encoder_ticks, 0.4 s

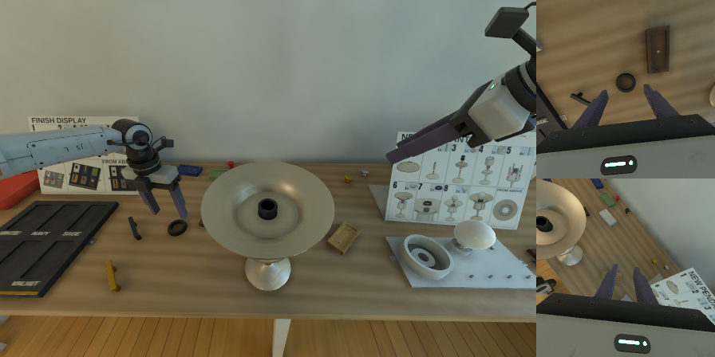R joints 114 72 -85 114 -82 77 1, 494 -267 339, 52 28 -81, 65 -74 16, 36. L joints 98 42 -111 74 -80 76 20, 555 305 86, 0 0 -100, -17 -98 0, 83. Torso joints 400. Base. Head 0 39. Camera 156 0 541, 78 0 -63, 0 -100 0
3342,2863,1076,3349,1117,2919,2065,36,3162,2525,783,2893,1141,2916,2275,83,400,0,0,2048,2048,2492

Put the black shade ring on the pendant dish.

3390,2765,1011,3311,945,3025,2628,36,3162,2525,783,2893,1141,2916,2275,83,401,0,0,2048,2048,2492
